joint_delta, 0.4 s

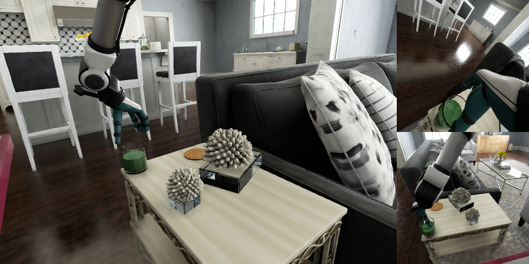R joints -15 55 45 119 -126 44 120, 659 343 129, 0 0 -100, 83 55 0, 96, tips 15 -13 123, 21 106 124, 4 107 125, -12 108 121. Camera 439 -381 373, 53 78 -33, 81 -58 -5

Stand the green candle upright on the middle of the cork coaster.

R497564486487435529530495t500508502i500492502m500493501r500491500
